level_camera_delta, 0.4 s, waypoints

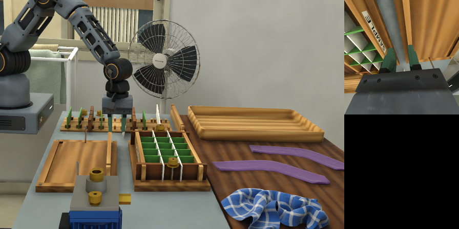R -151 438 1365, 1 100 -1, -99 1 -12, 30. Base. Camera 563, 2 27 96, 100 -7 0

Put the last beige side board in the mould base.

R573500623501500496500 B500500500
